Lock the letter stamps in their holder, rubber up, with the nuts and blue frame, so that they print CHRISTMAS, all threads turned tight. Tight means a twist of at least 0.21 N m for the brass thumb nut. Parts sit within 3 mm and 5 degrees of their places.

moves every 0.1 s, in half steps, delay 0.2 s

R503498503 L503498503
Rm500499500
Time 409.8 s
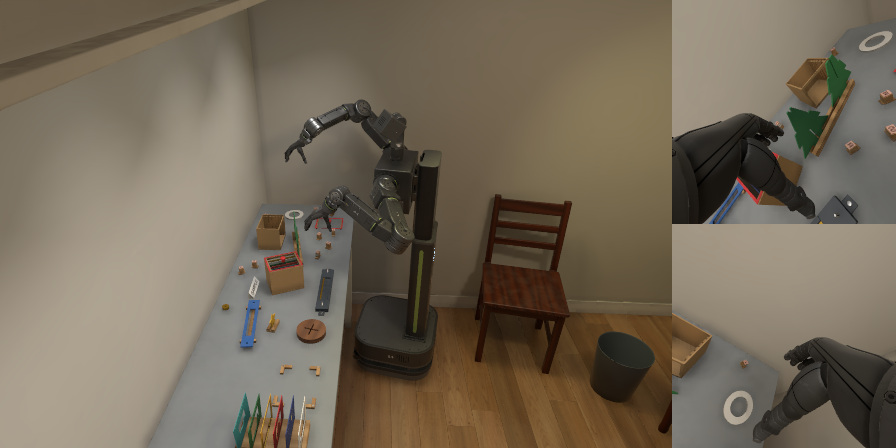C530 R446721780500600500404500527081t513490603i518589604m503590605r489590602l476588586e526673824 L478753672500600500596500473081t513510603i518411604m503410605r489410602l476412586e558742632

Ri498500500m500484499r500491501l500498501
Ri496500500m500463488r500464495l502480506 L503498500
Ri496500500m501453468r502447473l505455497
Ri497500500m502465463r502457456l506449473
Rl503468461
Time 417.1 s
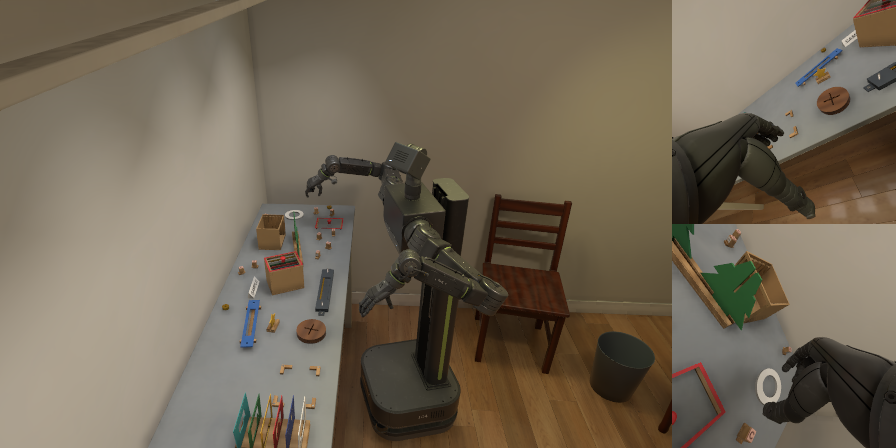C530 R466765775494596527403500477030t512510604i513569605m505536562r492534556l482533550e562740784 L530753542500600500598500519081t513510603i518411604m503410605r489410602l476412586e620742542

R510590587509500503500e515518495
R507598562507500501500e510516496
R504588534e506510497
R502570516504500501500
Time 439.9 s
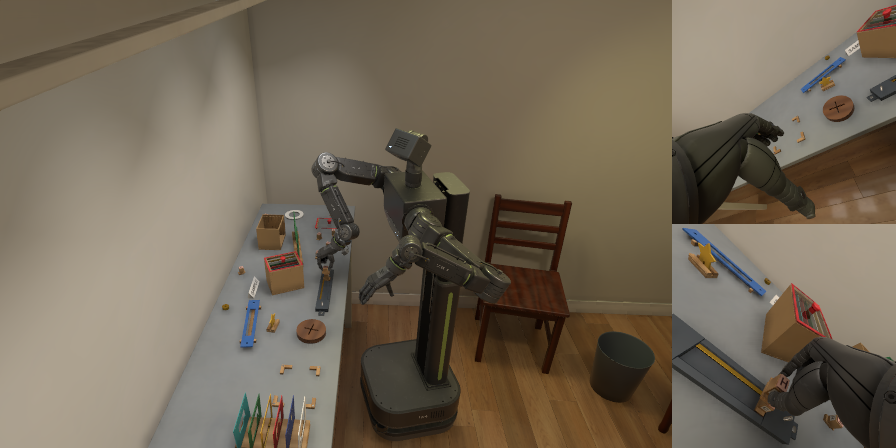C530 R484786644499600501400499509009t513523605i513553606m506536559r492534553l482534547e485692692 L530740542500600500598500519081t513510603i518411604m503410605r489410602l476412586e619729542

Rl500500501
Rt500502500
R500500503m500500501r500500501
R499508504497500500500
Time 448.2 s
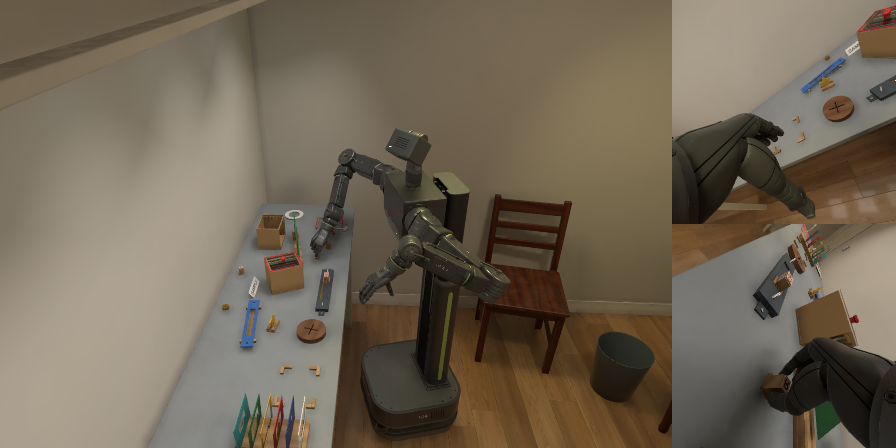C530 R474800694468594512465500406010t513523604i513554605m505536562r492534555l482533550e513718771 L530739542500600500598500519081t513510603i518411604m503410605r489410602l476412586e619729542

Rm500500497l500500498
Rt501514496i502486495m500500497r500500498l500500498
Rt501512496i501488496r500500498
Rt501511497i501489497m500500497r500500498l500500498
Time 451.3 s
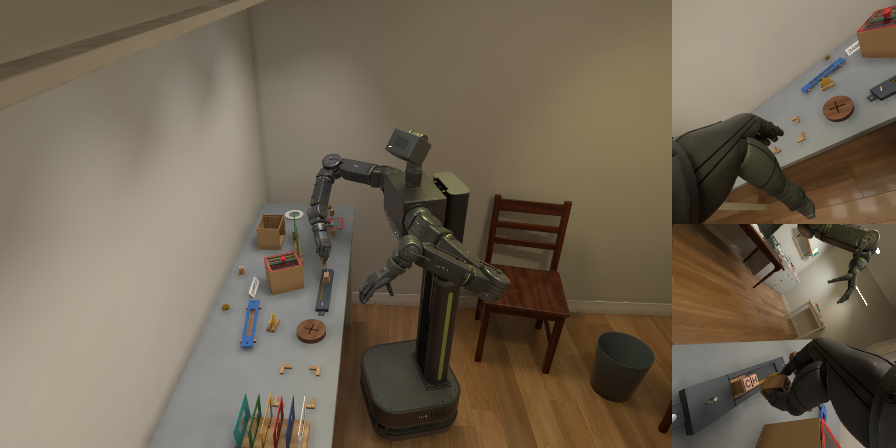C530 R482779651483595473545483412009t513523604i513553605m506537558r492535551l482534546e493716751 L530739542500600500598500519081t513510603i518411604m503410605r489410602l476412586e619729542

R506548470496446502500m500500498
R504534487499420518500t501507499r500501498e479542433
R503514497501396534500m500500498l500500499e473512421
R503502500504382542500t501506499e468484409
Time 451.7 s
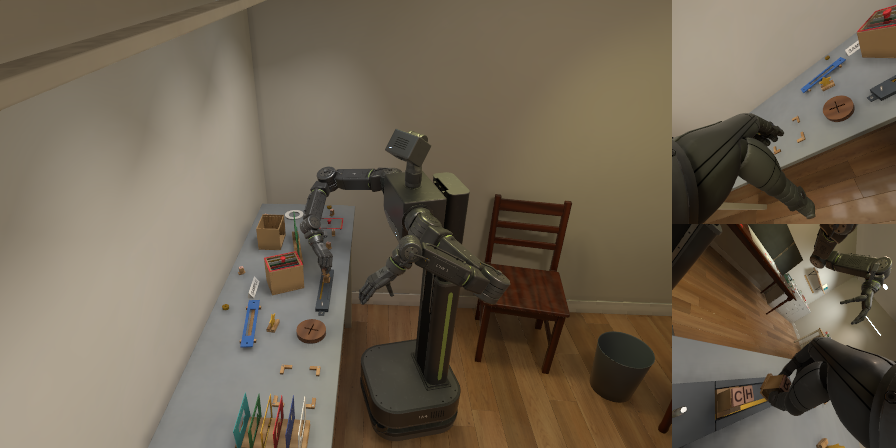C530 R484786640496594467569479431008t512524604i513552605m506537557r492535551l482534546e487727739 L530740542500600500598500519081t513510603i518411604m503410605r489410602l476412586e619730542

R501500501504398537500i501495499e473472419
R500498503503434525500t500504499i500496499
Ri500497499m500500501r500499501l500500501
R500498506502490504500t500502499i500497499m500500502
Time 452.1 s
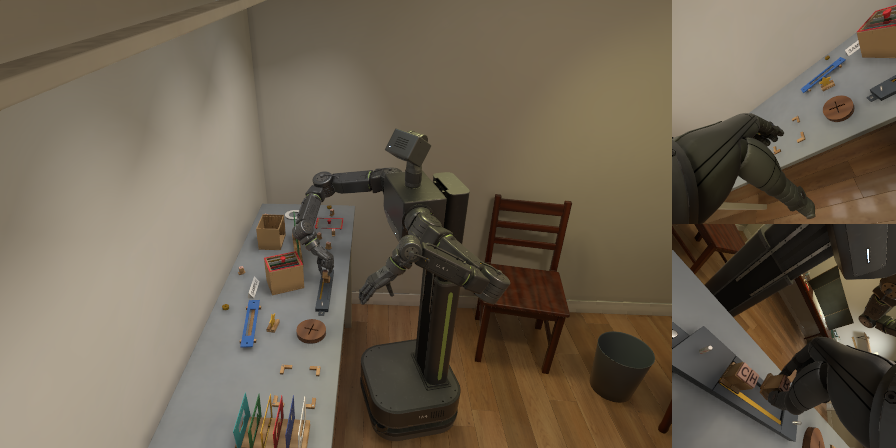C530 R485788640497594465598497483008t513524605i513553605m506537556r492535550l482534545e483727725 L530740541500600500598500519081t513510603i518411604m503410605r489410602l476412586e619729542

R502498504i500498500r500499502l500500502
Rt500503499i500497499m500500502
R501500501t501507498i501493498
R503508503501500501500m500500499r500501499l501500499
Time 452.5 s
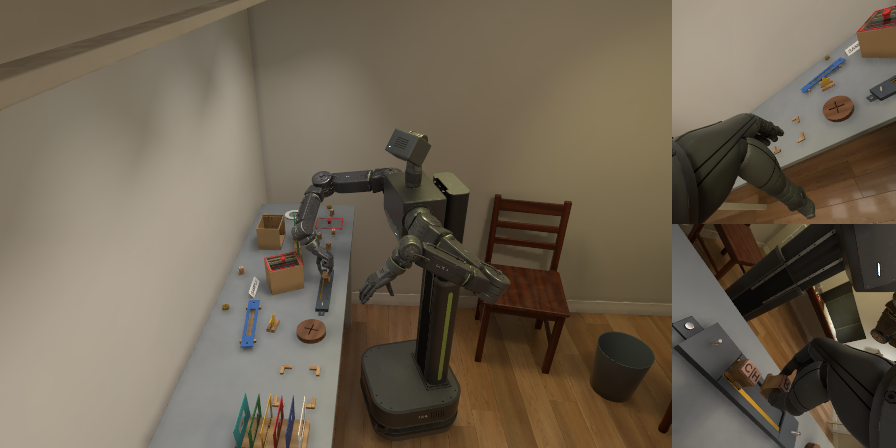C530 R484787640497594466600500491009t513524604i513554605m506537557r492534551l482534546e482725722 L530739542500600500598500519081t513510603i518411604m503410605r489410602l476412586e619729542

R503520506503498500500r500501498
R502536507t500508499i501492498m500500497l500500498
R502546507t500508498i501491497r500500498
R502540504501500501500i501491498m500500498r499500498l500500498
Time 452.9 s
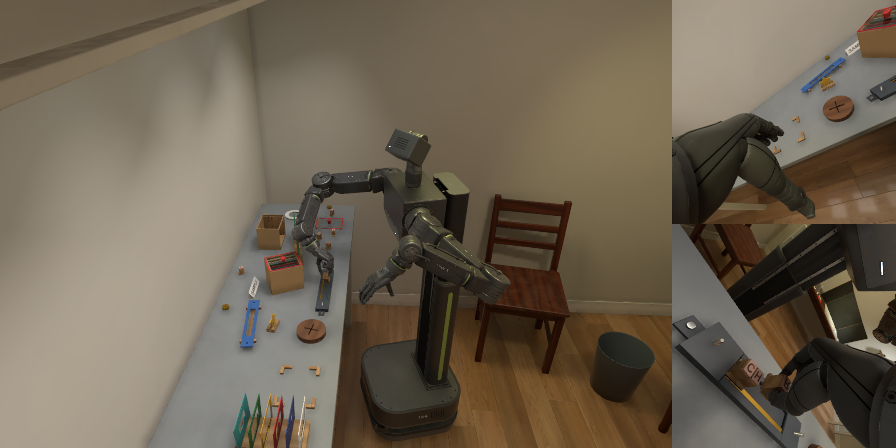C530 R485789640497594467600500492008t513524604i513553605m506537557r492535550l482534546e482726722 L530740542500600500598500519081t513510603i518411604m503410605r489410602l476412586e619729542

R503530503t501507498i501493498m500501498l500501498
R503516503t501506499r500501499
R503508503t501505499i501495498m499500500
R503506503i501496499m500500501r500500501l501500501
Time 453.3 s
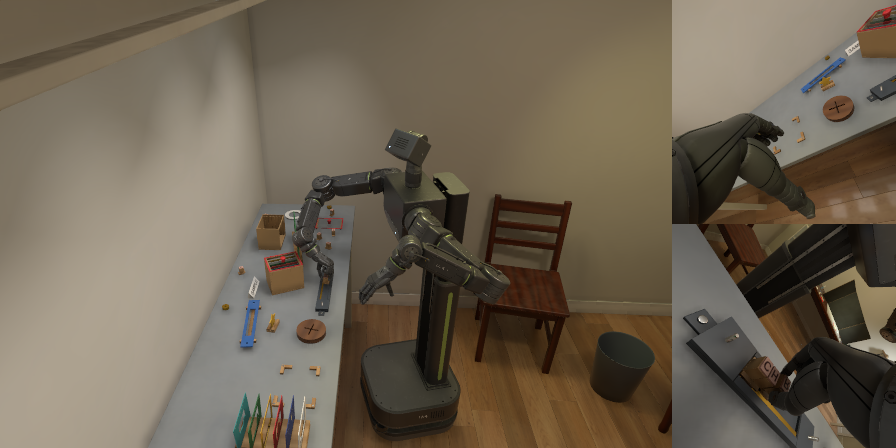C530 R485796641497595467600500492008t513524604i513552605m506537554r491535548l482534544e482730721 L530740542500600500598500519081t513510603i518411604m503410605r489410602l476412586e619729542

R503506503t500505499m500500502
Rt500506499i500495499m500500502
Ri500494498m500500501
hold
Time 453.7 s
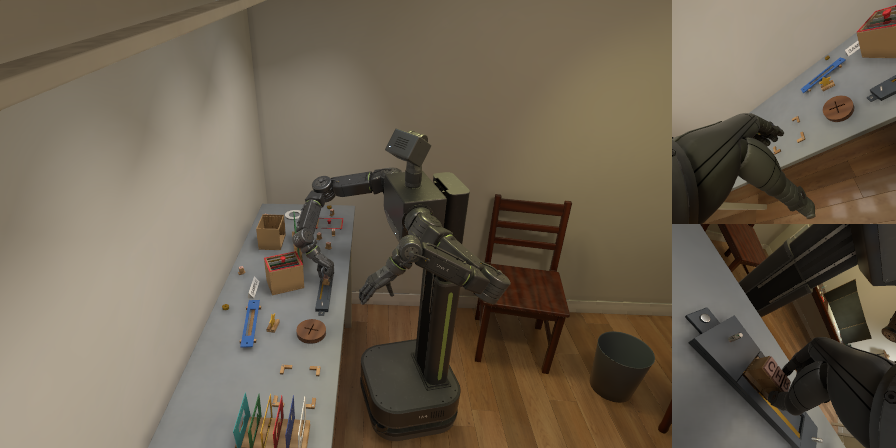C530 R485797641497595468600501492009t513524604i513553605m506537555r491535549l482535544e483731721 L530740542500600500598500519081t513510603i518411604m503410605r489410602l476412586e619729542

Rt501505499i501495499
Rt500504499i500496499m500500501r500500501l500499501
hold
Rt500502500i500498500
R500502503t500501500i500499500m500500499r500500499l500501499
Rt500499500i500501500m500500499
R501500501t500498500i500502500
R503488503t500498500i500502500
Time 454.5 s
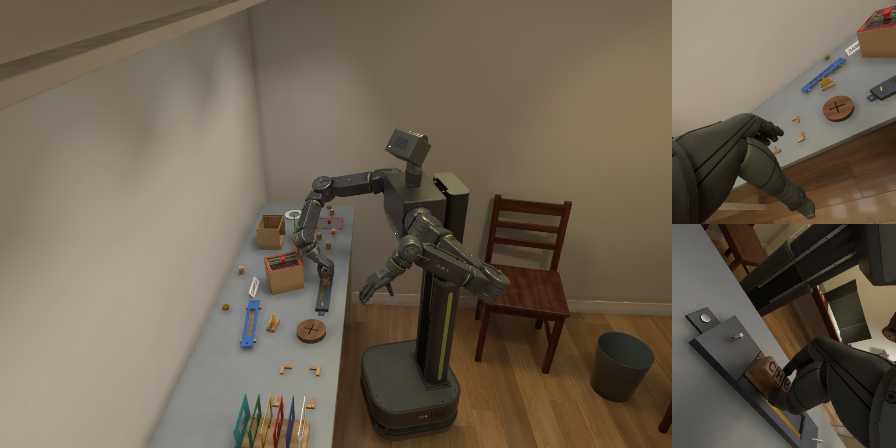C530 R485797641497595467600501492010t512523605i513553605m506537556r492535550l482534545e483731721 L530740542500600500598500519081t513510603i518411604m503410605r489410602l476412586e619729542

R503468503t500497500i500503500
R502444513500508500500t500492500i500509500m500500502r500500502l501499502e498464520
R504424531504520498500t500489500i500513500r500499504e502446547
R507422559507532498500m500500505l500499502
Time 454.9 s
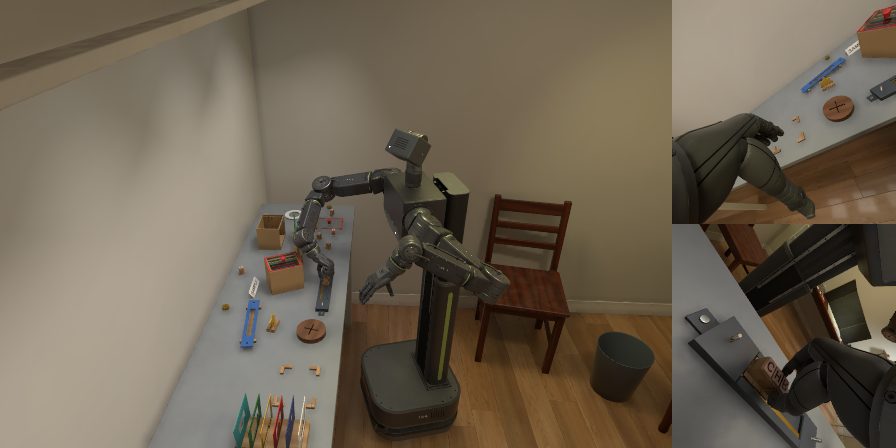C530 R485796641497594467600501492013t512521605i513556605m506537555r492535549l482535544e483730721 L530740542500600500598500519081t513510603i518411604m503410605r489410602l476412586e619729542

R512436589510540498500m500500505r500499504
R512456611511544497500l500500501
R513476626511546494500l500500501e558470625
R513488631511548494500r500500501l500500501e571480623
